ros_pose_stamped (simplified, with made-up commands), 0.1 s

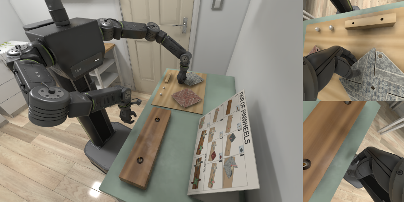R 387 -11 838, 0 60 -80, 1 -80 -60, 8, tips 12 25 105, 13 54 105, 5 37 62, -8 34 56, -18 33 50. L 459 530 787, 28 45 -85, 45 72 53, 22, tips 13 -22 104, 20 -56 105, 5 -56 105, -8 -34 55, -18 -33 49. Base. Camera 782 -376 1438, -43 60 -67, 84 54 -6
right_pose: {position: {x: 0.3872, y: -0.0114, z: 0.8381}, orientation: {x: -0.949, y: -0.006, z: -0.001, w: 0.316}}
right_gripper: {position: 0.0079}
right_thumb: {thumb_x: 0.0124, thumb_y: 0.0248, thumb_z: 0.1046}
right_index: {index_x: 0.0130, index_y: 0.0536, index_z: 0.1054}
right_middle: {middle_x: 0.0052, middle_y: 0.0370, middle_z: 0.0623}
right_ring: {ring_x: -0.0080, ring_y: 0.0341, ring_z: 0.0558}
right_little: {little_x: -0.0179, little_y: 0.0327, little_z: 0.0498}
left_pose: {position: {x: 0.4586, y: 0.5296, z: 0.7874}, orientation: {x: 0.263, y: 0.925, z: 0.263, w: 0.077}}
left_gripper: {position: 0.0218}
left_thumb: {thumb_x: 0.0129, thumb_y: -0.0219, thumb_z: 0.1041}
left_index: {index_x: 0.0196, index_y: -0.0561, index_z: 0.1050}
left_middle: {middle_x: 0.0048, middle_y: -0.0563, middle_z: 0.1054}
left_ring: {ring_x: -0.0081, ring_y: -0.0341, ring_z: 0.0553}
left_little: {little_x: -0.0183, little_y: -0.0333, little_z: 0.0494}
base: {forward: 0.0000, left: 0.0000, turn_left: 0.000}

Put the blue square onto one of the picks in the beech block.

right_pose: {position: {x: 0.3875, y: -0.0111, z: 0.8380}, orientation: {x: -0.949, y: -0.006, z: -0.001, w: 0.316}}
right_thumb: {thumb_x: 0.0124, thumb_y: 0.0246, thumb_z: 0.1049}
right_index: {index_x: 0.0124, index_y: 0.0534, index_z: 0.1058}
right_middle: {middle_x: 0.0052, middle_y: 0.0369, middle_z: 0.0621}
right_ring: {ring_x: -0.0080, ring_y: 0.0341, ring_z: 0.0559}
right_little: {little_x: -0.0178, little_y: 0.0327, little_z: 0.0496}
left_pose: {position: {x: 0.4641, y: 0.5387, z: 0.7873}, orientation: {x: 0.259, y: 0.925, z: 0.268, w: 0.076}}
left_gripper: {position: 0.0222}
left_thumb: {thumb_x: 0.0128, thumb_y: -0.0220, thumb_z: 0.1041}
left_index: {index_x: 0.0195, index_y: -0.0563, index_z: 0.1051}
left_middle: {middle_x: 0.0048, middle_y: -0.0564, middle_z: 0.1059}
left_ring: {ring_x: -0.0082, ring_y: -0.0342, ring_z: 0.0554}
left_little: {little_x: -0.0180, little_y: -0.0332, little_z: 0.0493}
base: {forward: 0.0000, left: 0.0002, turn_left: 0.000}
